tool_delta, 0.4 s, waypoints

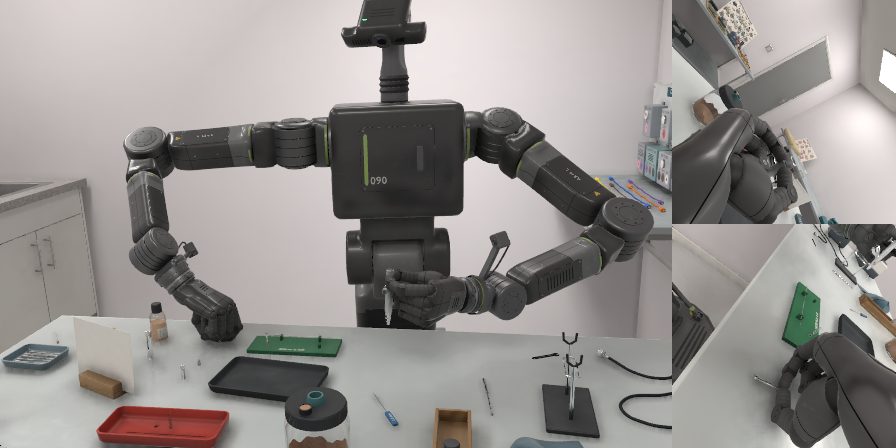R -246 506 1104, 6 100 -2, 96 -6 -27, 0, tips 18 38 106, 20 51 108, 6 44 65, -10 41 58, -21 41 52. L 63 325 937, -95 -24 21, 21 0 98, 0, tips 17 -36 106, 19 -55 108, 7 -45 62, -11 -43 55, -23 -42 51. Base. Camera 502, -1 24 97, 100 4 0

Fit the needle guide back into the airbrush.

R500502485500498499500t501503498i500496498m500500500r499500500l500500500 L500500500t503480488i505520482m500500499r500500500l501500499
